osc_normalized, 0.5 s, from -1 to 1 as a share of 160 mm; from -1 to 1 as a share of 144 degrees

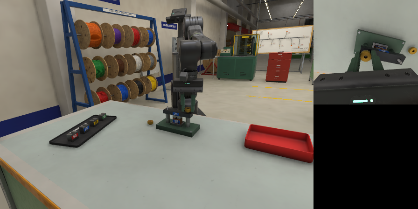R 586 -131 1021, 0 0 -100, -34 -94 0, 27. Base. Camera 1241 -298 1257, -95 6 -30, 8 100 -5

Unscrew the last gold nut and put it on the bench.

[0.002, 0.002, 0.003, 0.000, 0.000, -0.087, 0.31, 0.000, 0.000, 0.000]
